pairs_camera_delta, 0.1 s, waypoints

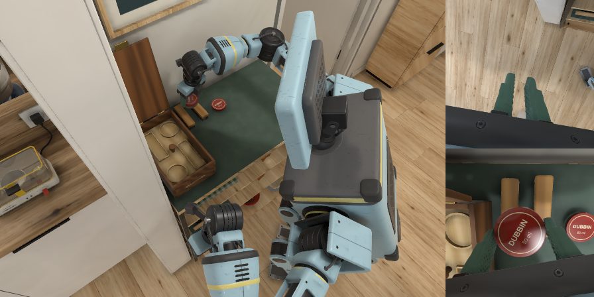R -135 -204 1241, -17 42 89, 63 -65 43, 66. L -62 285 857, -32 59 74, 76 -31 57, 16. Base. Camera 1918, 0 -53 -85

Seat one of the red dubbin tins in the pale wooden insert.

R: position x=-17 y=+17 z=-19 rotation rx=+0.4 ry=-5.3 rz=-7.9 grip=-10 | L: position x=+0 y=+0 z=+0 rotation rx=-0.3 ry=+0.0 rz=-0.1 | base forward=+0 left=+0 turn_left=+0.0
